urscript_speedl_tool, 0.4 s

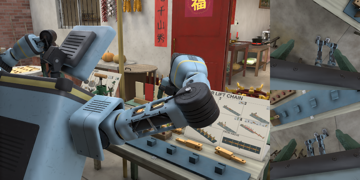R 142 360 937, -16 97 21, 69 26 -67, 110. L -446 280 1233, 0 100 0, 90 0 -44, 110. Base. Camera 648, -1 29 96, 100 2 0

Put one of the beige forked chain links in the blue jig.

speedl(in_tool([0.046, 0.064, 0.026, 0.41, -0.06, 0.34]), a=5) # right
rq_move(0) # right
speedl(in_tool([0.000, 0.000, 0.000, 0.00, 0.00, 0.00]), a=5) # left
rq_move(0) # left
set_base([0.000, 0.000, 0.000])
